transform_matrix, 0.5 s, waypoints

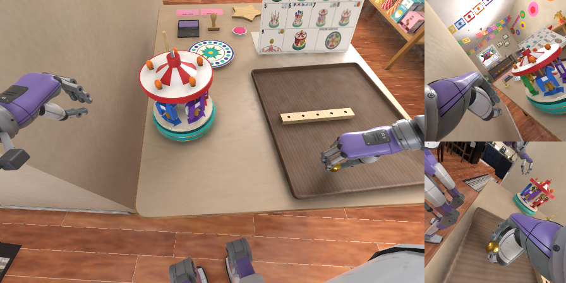R 244 -400 770, 0 0 -100, 43 90 0, 22, tips 14 28 124, 24 64 126, 7 64 125, -10 40 60. L 526 175 908, 43 -24 -87, -76 42 -50, 10, tips 15 -34 125, 21 -60 126, 4 -59 125, -12 -60 122. Base. Head -18 59. Camera 174 -21 1204, 48 -16 -86, -31 -95 0
right matrix: -0.903 0.429 0.002 0.244 0.429 0.903 0.002 -0.400 -0.001 0.003 -1.000 0.770; gripper: 0.022; thumb: 0.014 0.028 0.124; index: 0.024 0.064 0.126; middle: 0.007 0.064 0.125; ring: -0.010 0.040 0.060
left matrix: -0.490 -0.756 0.434 0.526 -0.872 0.425 -0.244 0.175 0.000 -0.498 -0.867 0.908; gripper: 0.010; thumb: 0.015 -0.034 0.125; index: 0.021 -0.060 0.126; middle: 0.004 -0.059 0.125; ring: -0.012 -0.060 0.122
base: 0.000 0.000 0.000
head: -0.318 1.036

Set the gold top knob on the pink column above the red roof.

right matrix: -0.904 0.428 0.002 0.244 0.428 0.904 0.003 -0.399 0.000 0.003 -1.000 0.778; gripper: 0.008; thumb: 0.017 0.049 0.117; index: 0.022 0.052 0.122; middle: 0.006 0.054 0.122; ring: -0.010 0.041 0.057
left matrix: -0.490 -0.756 0.434 0.526 -0.872 0.425 -0.244 0.176 0.000 -0.498 -0.867 0.908; thumb: 0.015 -0.034 0.124; middle: 0.004 -0.060 0.125; ring: -0.012 -0.061 0.122
